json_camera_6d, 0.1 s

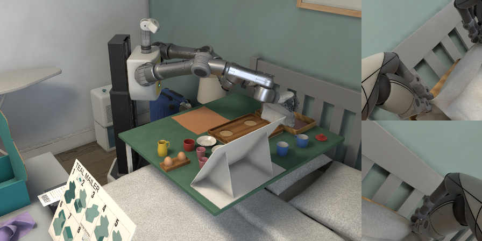R 595 -64 1888, 51 68 53, 79 -61 1, 0, tips 17 41 135, 25 53 135, 6 52 136, -11 51 132. L 482 -132 2022, 39 78 49, -90 43 5, 0, tips 17 -42 136, 27 -54 136, 6 -53 136, -11 -51 132. Base. Camera 978, -1 -88 -47
{"right": {"position": [0.595, -0.064, 1.888], "rotation": [-0.327, -0.413, 0.850, 0.794, -0.608, 0.010], "gripper": 0.000, "thumb": [0.017, 0.041, 0.135], "index": [0.025, 0.053, 0.135], "middle": [0.006, 0.052, 0.136], "ring": [-0.011, 0.051, 0.132]}, "left": {"position": [0.482, -0.132, 2.022], "rotation": [0.167, 0.463, -0.870, -0.903, 0.426, 0.053], "gripper": 0.000, "thumb": [0.017, -0.042, 0.136], "index": [0.027, -0.054, 0.136], "middle": [0.006, -0.053, 0.136], "ring": [-0.011, -0.051, 0.132]}, "base": [0.000, 0.000, 0.000]}

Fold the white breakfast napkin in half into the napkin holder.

{"right": {"position": [0.597, -0.055, 1.889], "rotation": [-0.326, -0.398, 0.858, 0.794, -0.608, 0.020], "gripper": 0.000, "thumb": [0.020, 0.066, 0.126], "index": [0.022, 0.040, 0.130], "middle": [0.006, 0.045, 0.132], "ring": [-0.011, 0.051, 0.132]}, "left": {"position": [0.482, -0.130, 2.022], "rotation": [0.162, 0.460, -0.873, -0.906, 0.421, 0.054], "gripper": 0.000, "thumb": [0.020, -0.068, 0.126], "index": [0.022, -0.040, 0.130], "middle": [0.006, -0.046, 0.132], "ring": [-0.011, -0.052, 0.132]}, "base": [0.000, 0.000, 0.000]}
